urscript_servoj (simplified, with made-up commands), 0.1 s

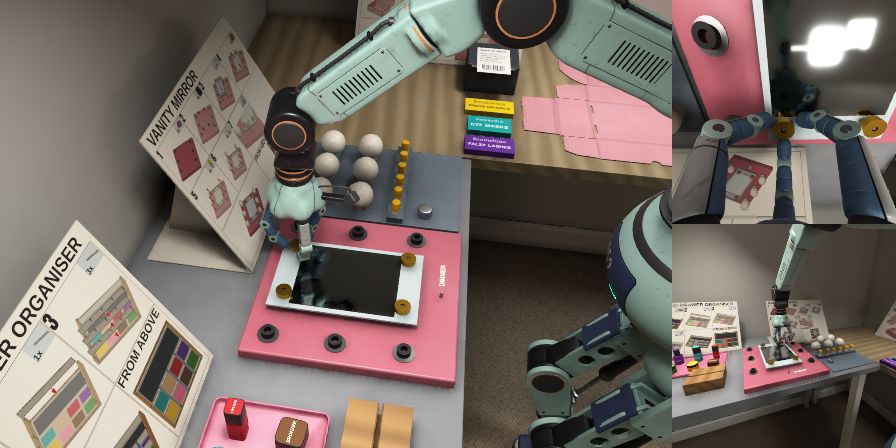R joints -5 51 72 -2 49 -52, 599 54 55, 0 -1 -100, 52 85 -1, 32, tips 0 -24 146, 21 13 146, -21 12 146. Torso joints 277. Base. Camera 407 822 841, 12 -72 -68, -99 -17 1
servoj([-0.0909, 0.8908, 1.2570, -0.0290, 0.8549, -0.9109])
rq_move(197)
set_thumb([0.000, -0.024, 0.146])
set_index([0.021, 0.013, 0.146])
set_middle([-0.021, 0.012, 0.146])
set_torso([0.277])
set_base([0.000, 0.000, 0.0000])

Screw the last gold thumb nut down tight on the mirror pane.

servoj([-0.0899, 0.8881, 1.2626, -0.0257, 0.8479, -1.3851])
rq_move(211)
set_thumb([0.000, -0.020, 0.146])
set_index([0.017, 0.010, 0.146])
set_middle([-0.018, 0.010, 0.146])
